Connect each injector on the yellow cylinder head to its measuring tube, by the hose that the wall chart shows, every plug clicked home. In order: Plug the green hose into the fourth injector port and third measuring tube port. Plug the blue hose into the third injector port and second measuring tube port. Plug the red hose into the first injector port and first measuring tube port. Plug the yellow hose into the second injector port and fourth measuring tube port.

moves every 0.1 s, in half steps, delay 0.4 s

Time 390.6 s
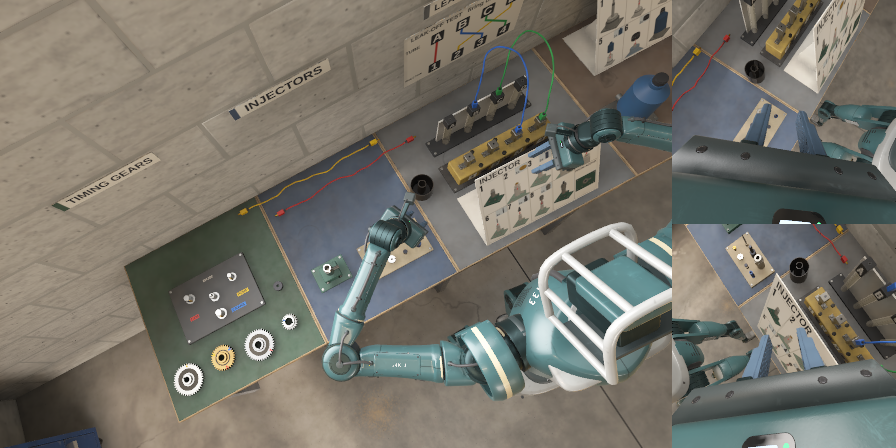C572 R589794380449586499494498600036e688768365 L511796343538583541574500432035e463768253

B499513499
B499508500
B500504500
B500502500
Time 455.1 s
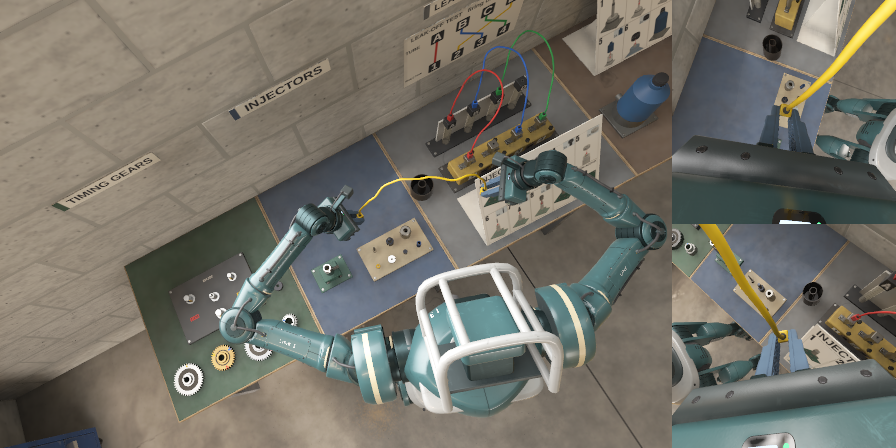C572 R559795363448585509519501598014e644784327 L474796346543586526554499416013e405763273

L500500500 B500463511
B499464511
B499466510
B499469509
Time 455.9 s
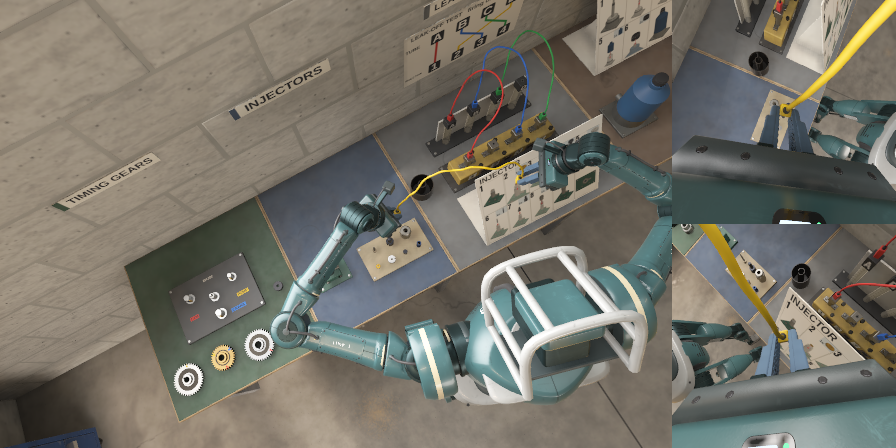C572 R583795370448585505512502599014e670784340 L499796348541586529559499420013e435763270

B499486504
B500490503
B500494502
hold
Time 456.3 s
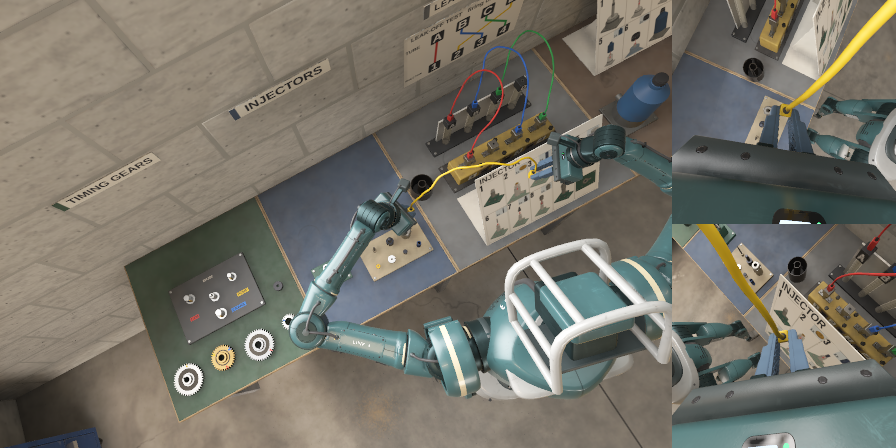C572 R591795374448585504510502599014e679784345 L508796349540586530561499421013e445763270

B500497501
B501494502
B503489503
B504485504
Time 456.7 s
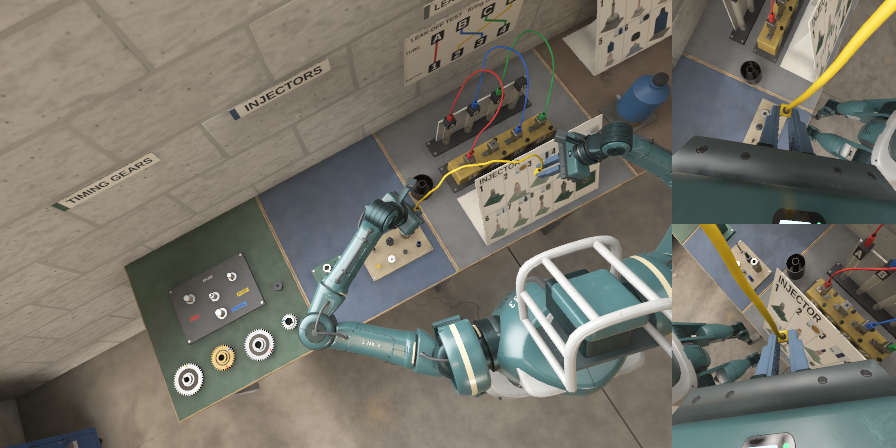C572 R594795375448585503509502600014e683784347 L512796349540586530562499422013e449763270

B504482506
B505478507
B506475508
B506472508
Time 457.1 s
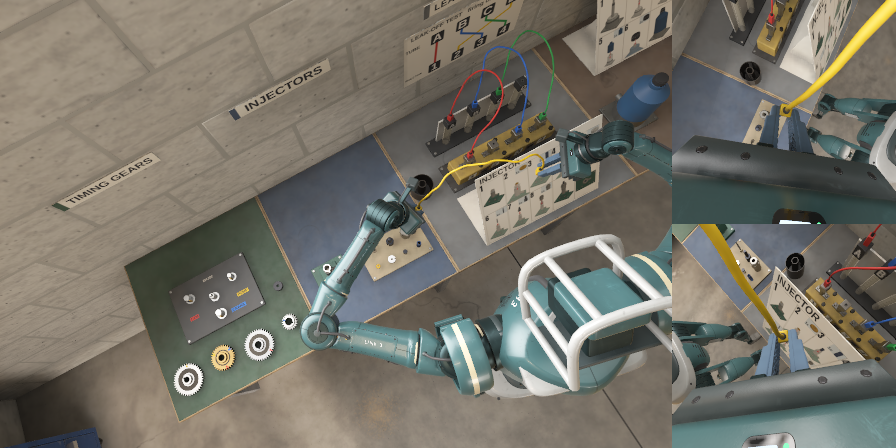C572 R595795375448585503509501600014e684784349 L512796350540586531562499422013e452763270

B507469509
B508466510
B508464511
B508463512
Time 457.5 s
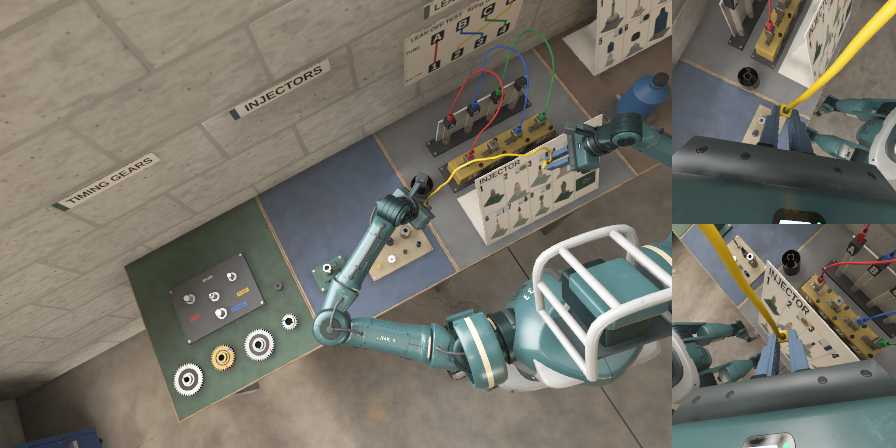C572 R601795381448585502507501600014e690784356 L519796353540586531564499423013e459763272

B509462512
B510461512
B510460512
B509460512
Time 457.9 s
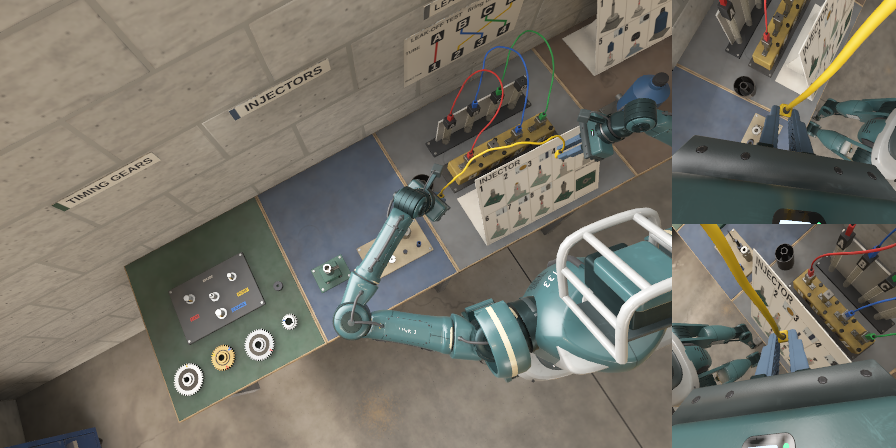C572 R609795387448585501504501600014e700784366 L528796358539586532566499425013e471763276

B509460512
B509461512
B509462512
B508464511
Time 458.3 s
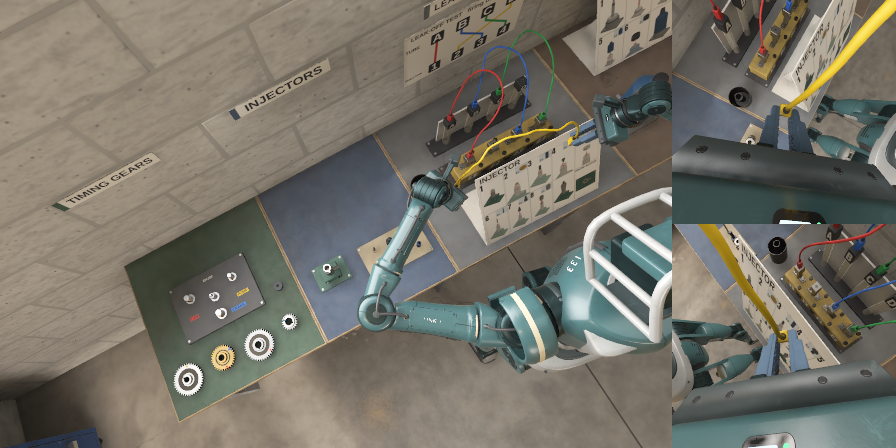C572 R620795398448585499500501600014e711784378 L540796365537586534569499427013e485763280

B508466511
B507469510
B507471509
B506474508
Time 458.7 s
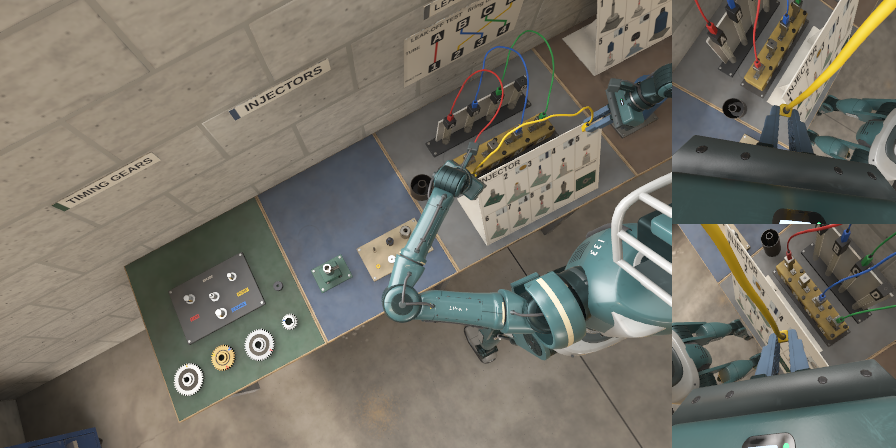C572 R630795407448585497497502600014e721784391 L551796372536586535571499430013e499763285

B506477507
B505480506
B504484505
B502488504
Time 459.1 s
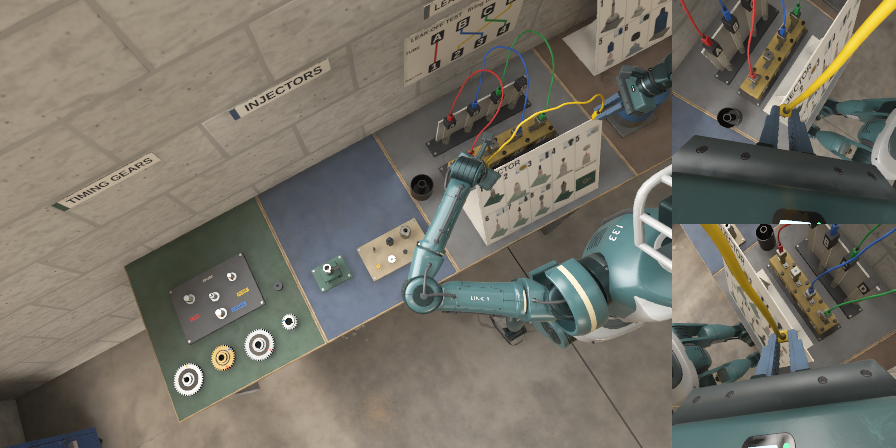C572 R637795415448585495494502600014e729784402 L560796378535586536573499432013e510763290

B501492503
B501495501
hold
hold
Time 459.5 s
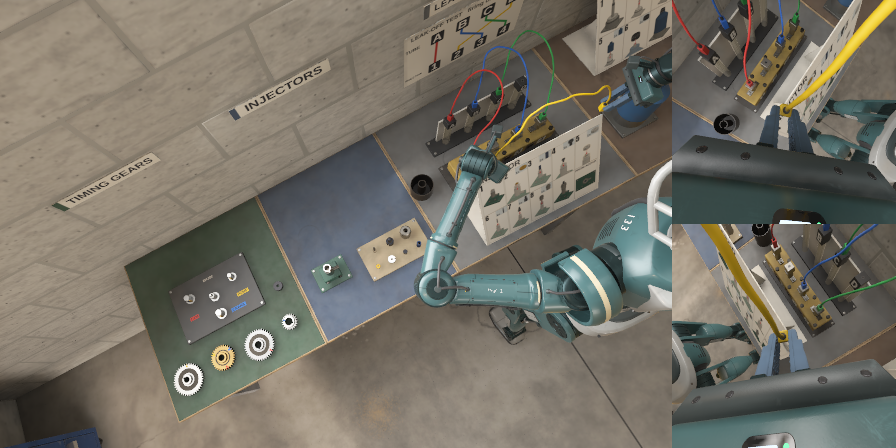C572 R642795421448585494492502600014e734784409 L565796382534586537574499433013e518763293

hold
hold
hold
R500500504 L501500503
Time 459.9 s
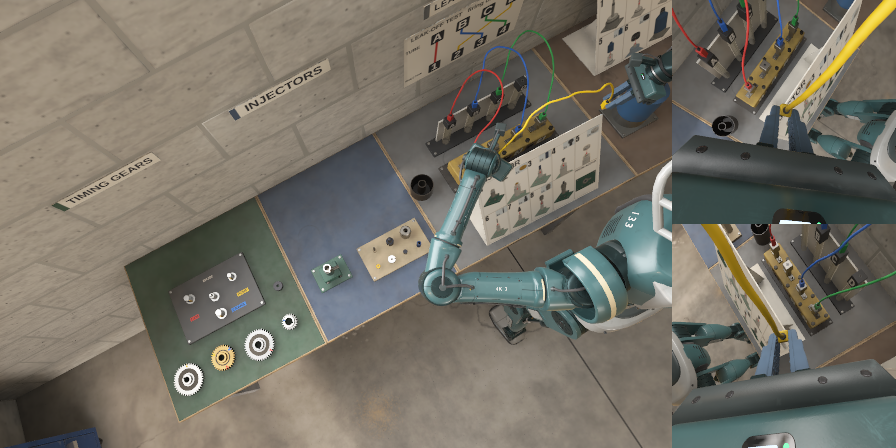C572 R644795422448585494491501600014e736784411 L567796383534586537575499434013e520763294

R500502531500502500500 L505504521500502500500
R499506563500504500500 L511506540500504500500
R499510598500506500500 L517510558500506500500
R498514618500508500500 L519512568500506500500
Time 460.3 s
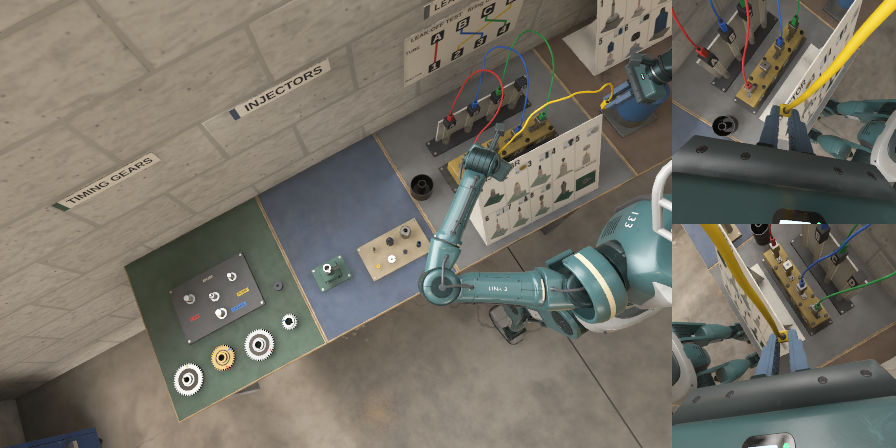C572 R643795422448585494491501600014e735784411 L567796383534586537575499434013e519763294

R494522625500508500500 L520516575500506500500
R489532622500508500500 L520522578502506501500
R479550615502508501500 L521532576502506501500
R468568605502510501500 L520542571500506500500e523508568
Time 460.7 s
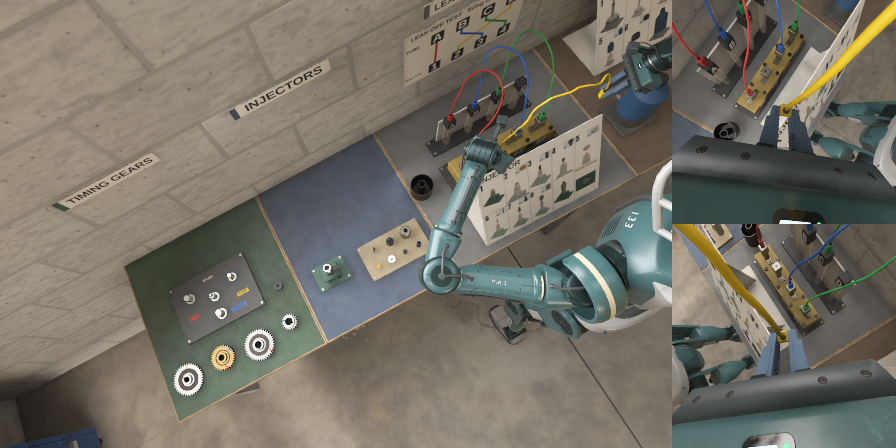C572 R644796434448585495494502600014e733785412 L569797390535586536573499432013e520763301

R460584587502508501500e437516513 L516560551500506500500
R450590571502508501500 L510574532502506501500
R439580549 L508580520
R429568529503504499500 L506578514500502500500
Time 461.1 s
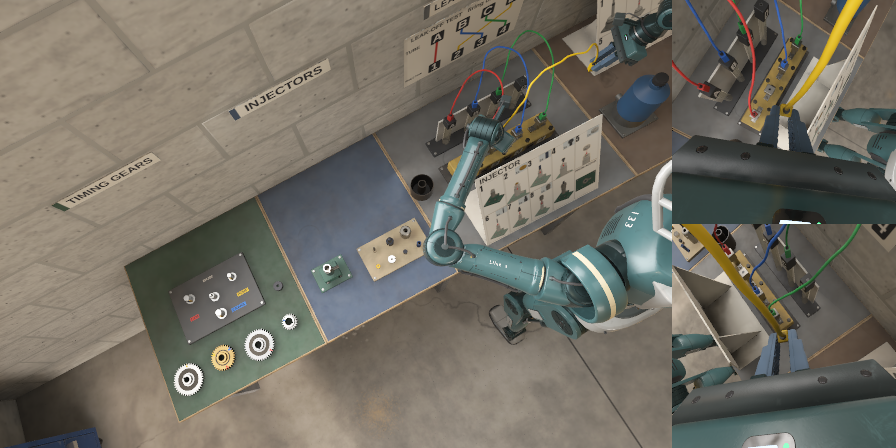C572 R643801456447585497498503600014e722786416 L573801404537586534570499429013e524764318

R425544511 L506572514500502500500
R425530497 L504568513
R430516491 L505564512
R439510491 L505560512
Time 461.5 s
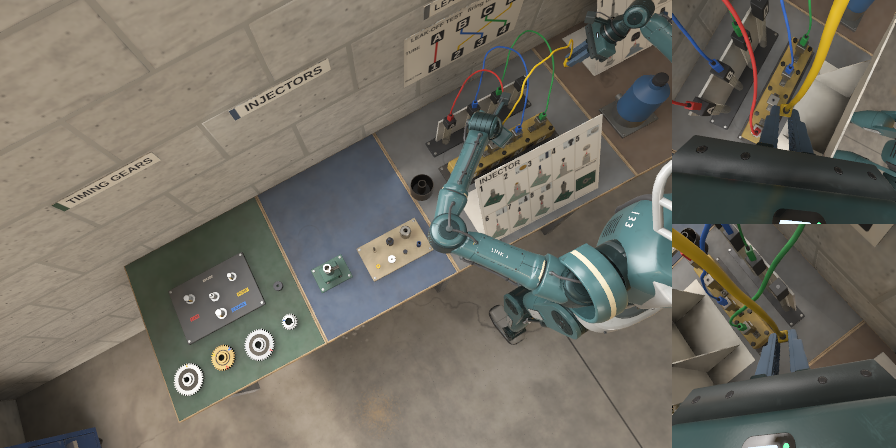C572 R635819474447585500504502600014e708789418 L576815414538587533567499425013e527769326

R449504494 L505554516
R455502495 L506548519
R459502497 L505540521
R462502496 L504532518e513512518
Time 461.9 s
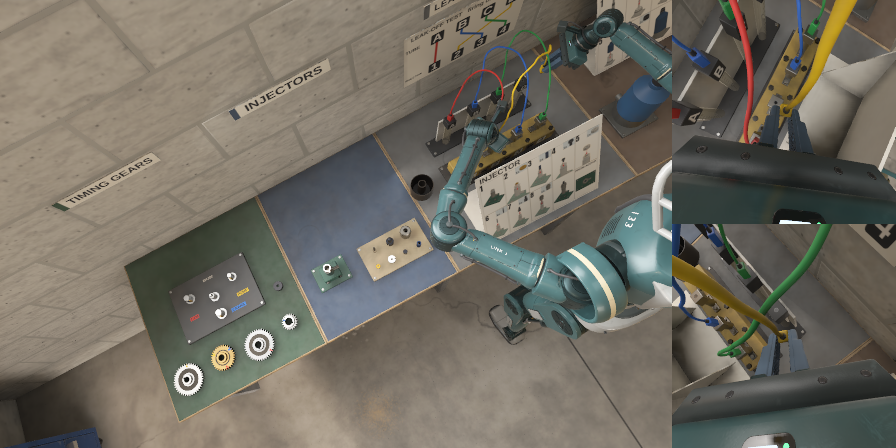C572 R618828476448585501505501600014e694791418 L578831417539586532566499425013e529776329

R477500497 L503516511e509504514
L503506504e503500506
Le500500500
hold
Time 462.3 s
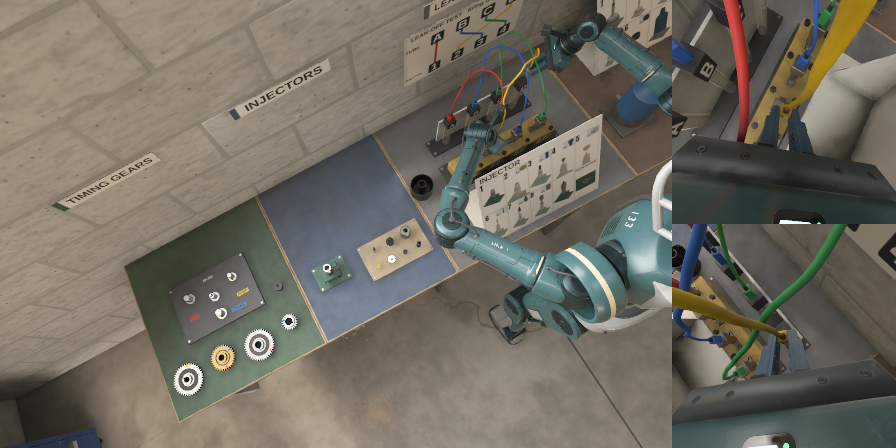C572 R609829475448585502505501600014e685789418 L579841420539586532566498425013e532782333

hold
hold
hold
R506508497499500502500
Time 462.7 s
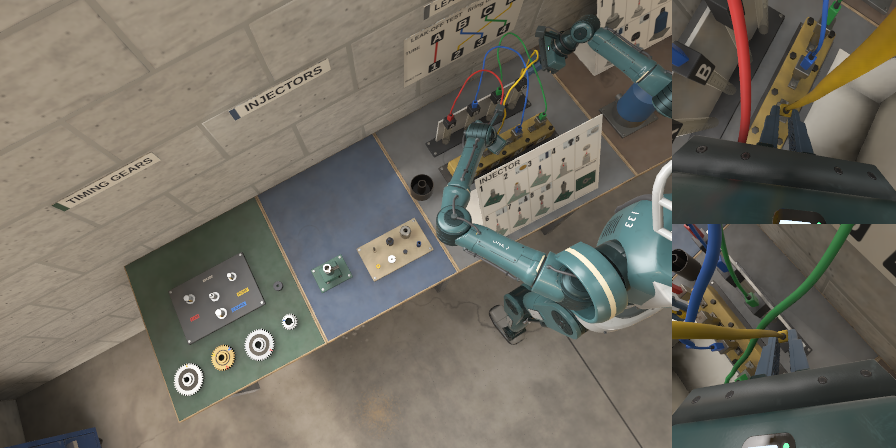C572 R605829474448585502505501600014e682788417 L580844422539586532566499425013e533782334

R512512495
R509514496 L496506498501502498500
R503510499498500499500 L496510495503502499500
R498510499 L496512495
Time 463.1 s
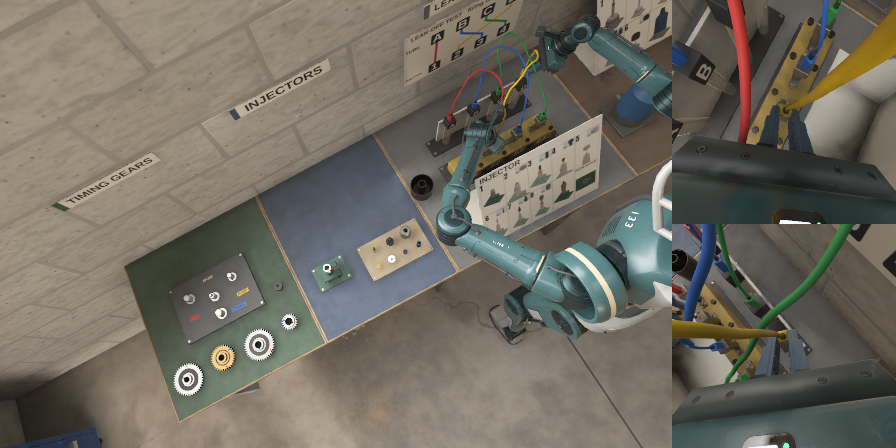C572 R605829474447585502505501600014e682788417 L580844422539586532566499425013e533782334

R497508501 L498510499
R497508501 L501508503
R497508501 L504508505
R498510499 L504510502
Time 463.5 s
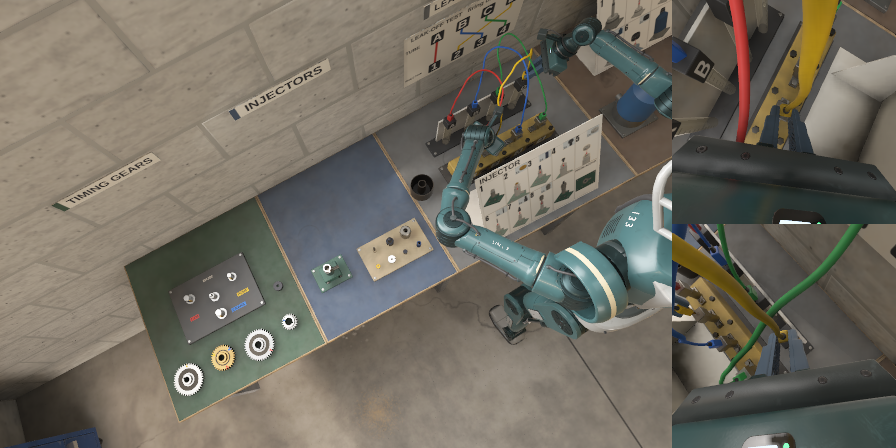C572 R607832474447585501505502600014e685791417 L579845421539586533565499424013e532783333

R498512499 L501512498
R498516499 L498514499
R498518499 L498518499
R498518499
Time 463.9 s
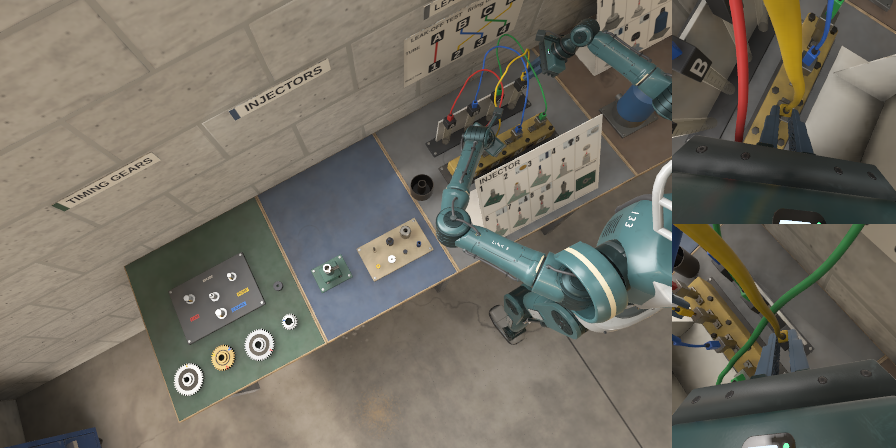C572 R606833474447585501505502600014e683791417 L579847422540586533565499424013e533784334

hold
hold
hold
R498526499500500496500 L500524500495500504500
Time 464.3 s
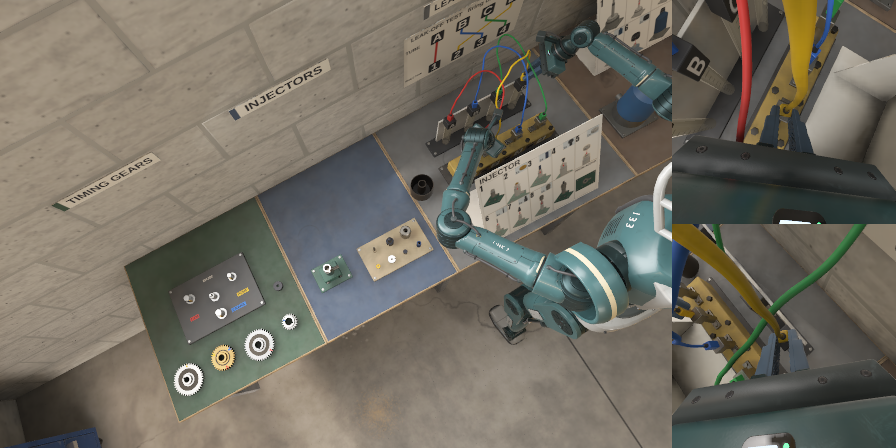C572 R606834474447585501505502600014e683791417 L580848422540585534565500424013e533785333

R498538499499500493500 L500536500493500505500
R498550499497500492500 L498548499493500505500
R497560501497500489500 L498558499493500505500
R498560499 L498552499491502504500
L498552499
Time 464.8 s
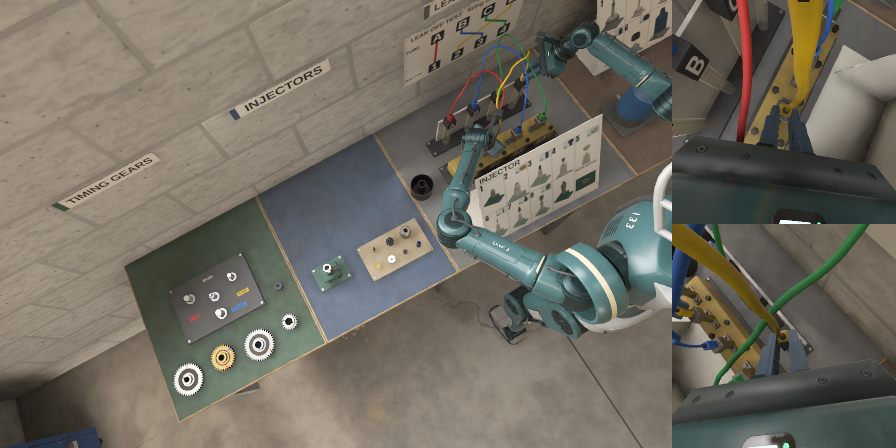C572 R606835474447585502506501600014e683792417 L580848422539586534565500424013e533785334

hold
hold
hold
hold
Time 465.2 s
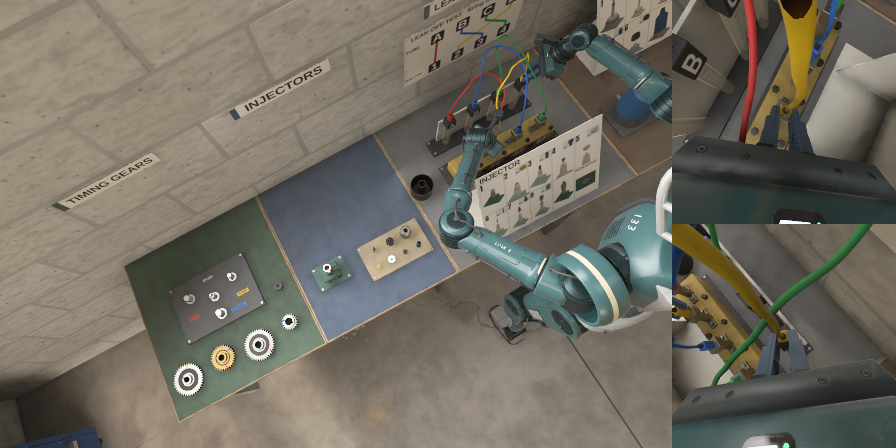C572 R606836474448585503506500600014e681791416 L580849422538586533565500424013e534786335

hold
R498536499494498495500 L498536499494500503500
R498522499495498497500 L498520499496500500500e498496499
R498510499496500500500 L498510499498500499500
R498502499497500501500 L498502499498500499500
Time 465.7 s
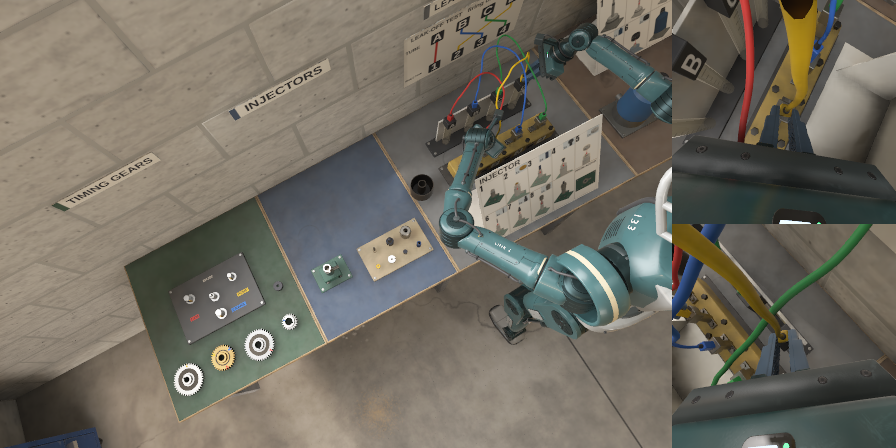C572 R606836474448585503506500600014e682792416 L580849422538586533565500424013e534786335

R498498499 L498498499
R498496499 L498494499
L498494499501500498500
hold
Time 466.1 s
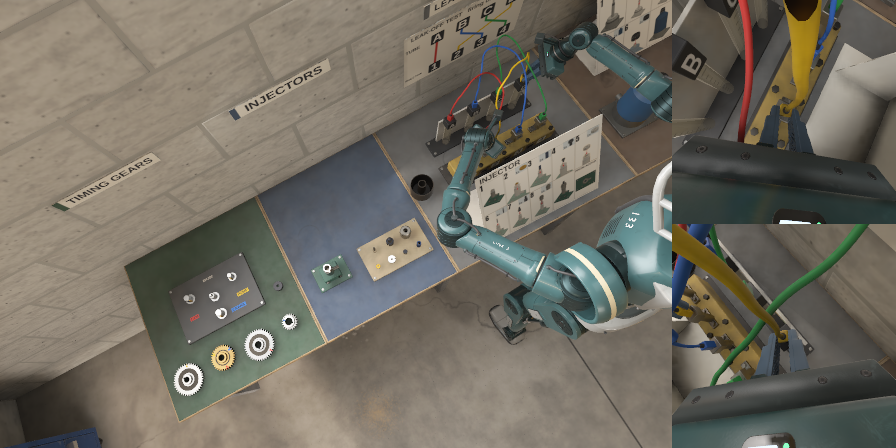C572 R606836474447585502505502600014e683792416 L580849422539586533565500424013e533785334

hold
hold
R498500499500500500510 L498498499500500500510
R498502499500500500516 L498502499500500500516
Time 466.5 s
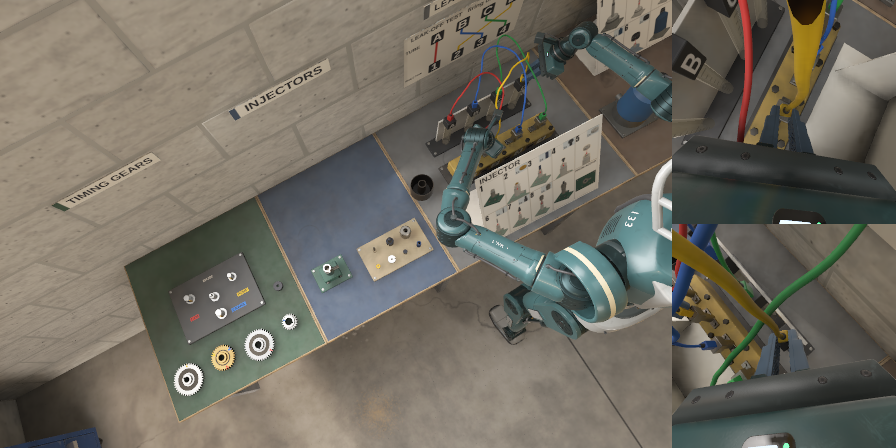C572 R606836474448585501505502600014e683792416 L580849422539586533565499424013e533785334

R499504497
hold
R502504501
R506500501e509494505 L499500497
R527486500 L491482491
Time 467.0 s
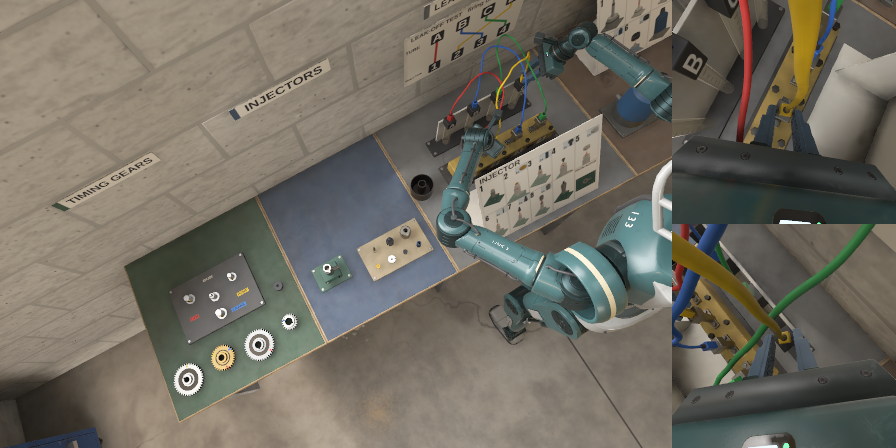C572 R606836474448585501505502600030e683792416 L579849422539586533565499424027e533785334

R555470499 L481458484
R585458501 L477434475
R605450502 L477418470e474456464
R611444499 L481408468
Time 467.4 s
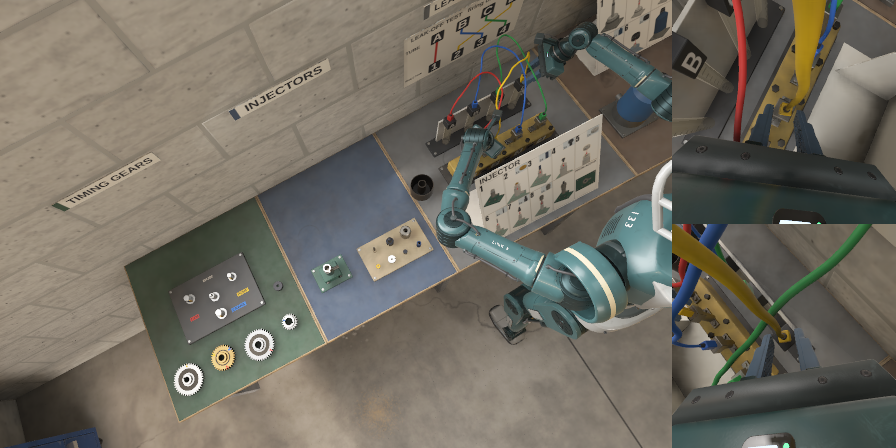C572 R607836474448585501505502600030e683792417 L579849421539586533565499424029e533785334

R605438489 L485406468
R586426464500496500500 L490402468
R565416439498494499500 L491400469498498499500
R548416419498492499500e572472488 L493402465500496500500e485456468
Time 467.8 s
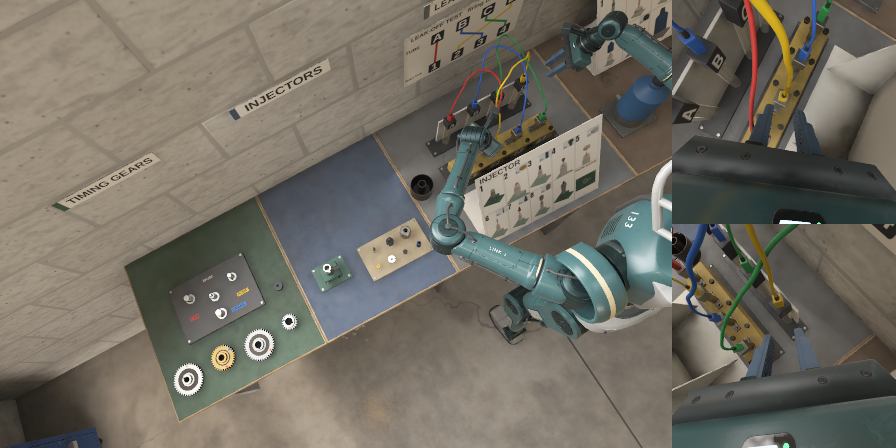C572 R625826474447585501506502600030e700792418 L574835416539586533565500424029e528779328

R537422407500492500503 L493406461500494500503e488458462
R525438391500490500500 L492420446500492500500e487464451
R512452380500490500500 L489434434499490497500
R501468377498490499500 L487458421499490497500
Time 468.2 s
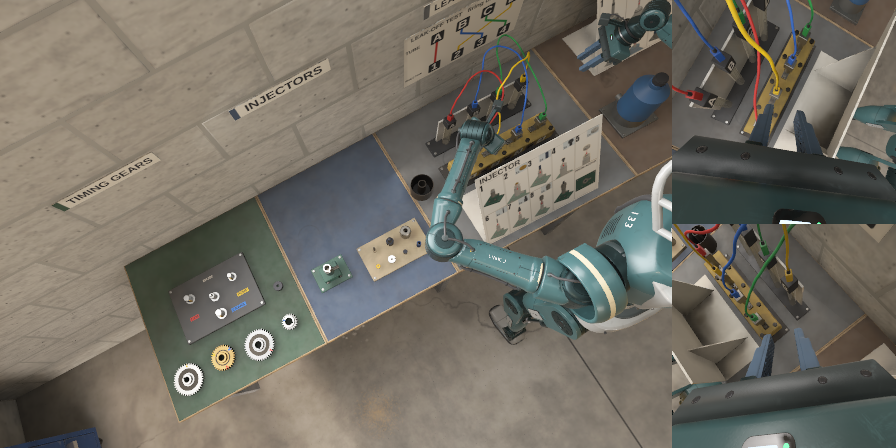C572 R641810465447585500503502600030e719789416 L571814409539586533566499425029e525771321

R494476380497490501503 L489476418501490498503
R493486400497492501500 L489490429500490500500
R494490425 L492494446500492500500
R496496460 L497498471
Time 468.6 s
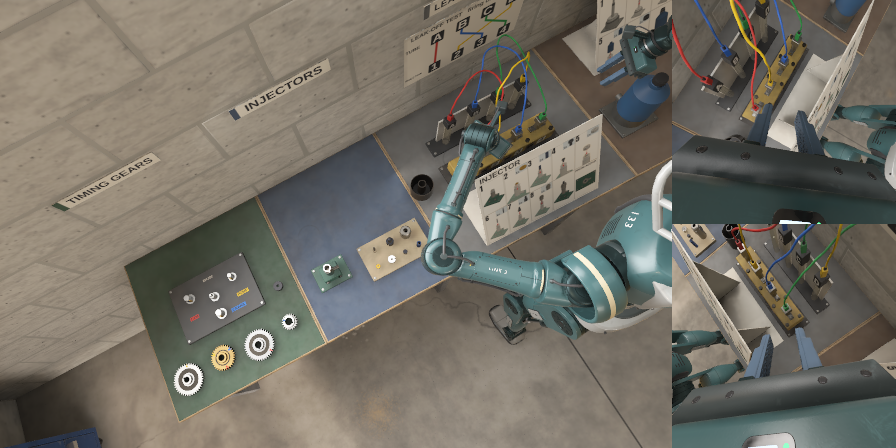C572 R645798442447585498497501600033e731785413 L569798397537586536571499429032e522763310

R498498486499498502500 L498500490
hold
hold
hold
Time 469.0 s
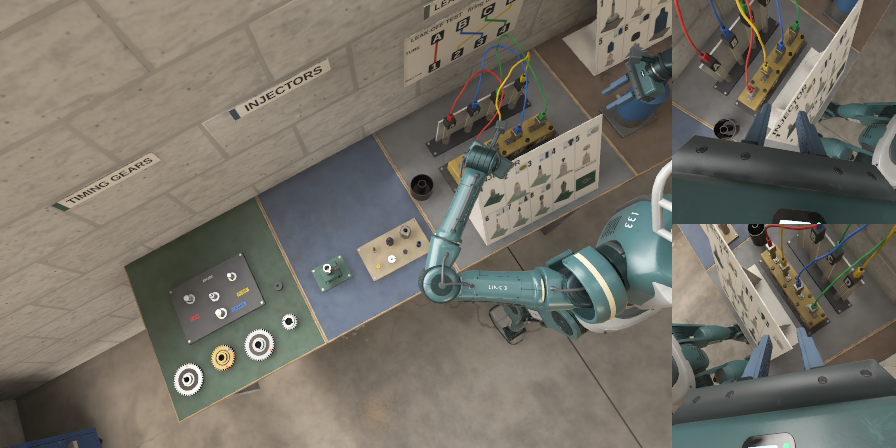C572 R644795423448585495493501600036e735785411 L567796384534586539575500434035e520763295

hold
hold
hold
hold
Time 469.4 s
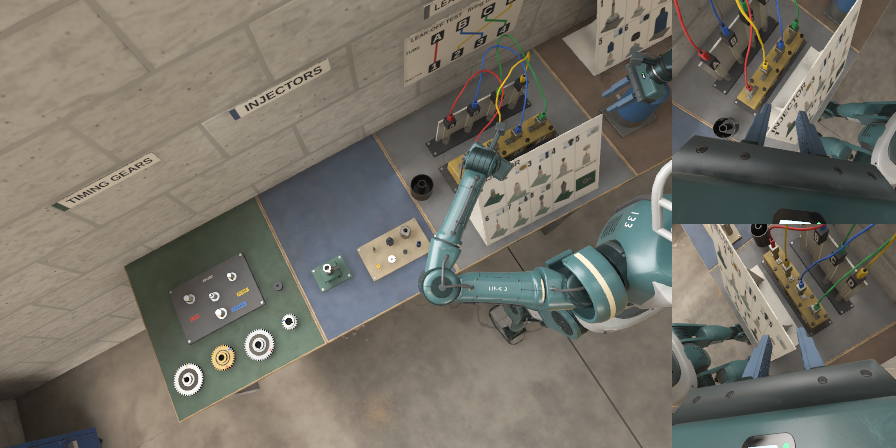C572 R644795423447585494492502600036e736785411 L567796383535586538575499434035e520764294

hold
hold
hold
hold
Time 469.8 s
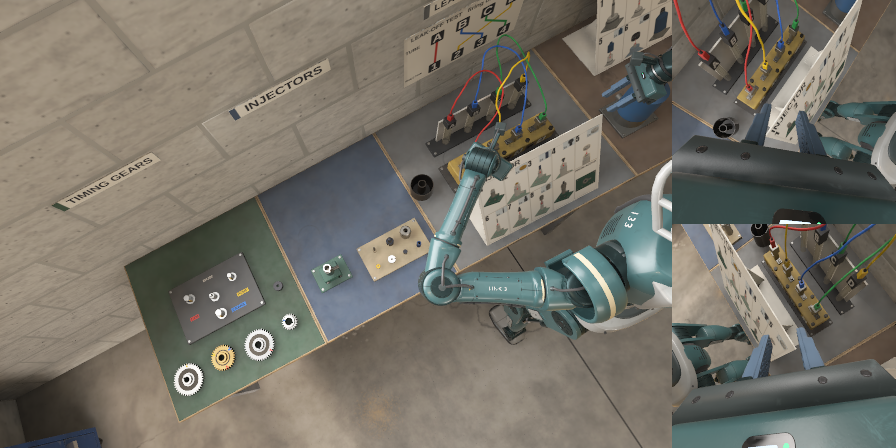C572 R644795423447585494492502600036e736785411 L567796383535586538575499434035e519764294

hold
hold
hold
hold
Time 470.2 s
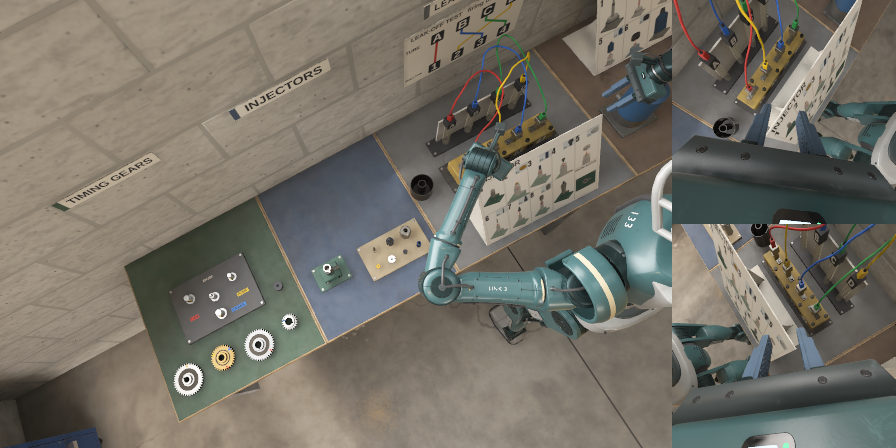C572 R644795423447585494492502600036e736785411 L567796383535586538575499434035e519764294

done
